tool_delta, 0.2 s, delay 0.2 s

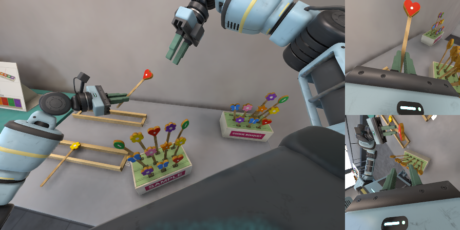R 3 150 433, -51 79 -35, 50 60 62, 34. L -194 299 419, 74 31 60, 56 22 -80, 9. Base. Head -21 43. Camera 575, 0 69 73, 100 0 0

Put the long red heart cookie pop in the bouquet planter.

R547425495512508511500 L535508503493510509499
